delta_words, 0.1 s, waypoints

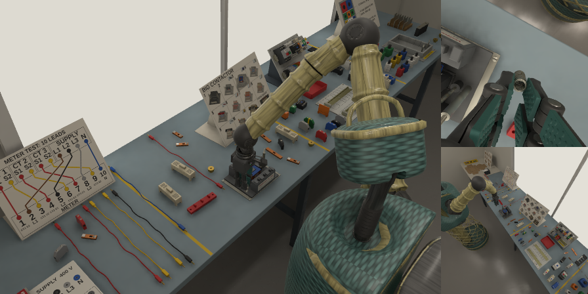R 84 1170 1100, -1 100 0, -55 -1 -83, 13. Base. Camera 1298, 0 67 74, 100 0 0

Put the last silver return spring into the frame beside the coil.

R up 30 away 9 ccw 28 close 5 B500500500
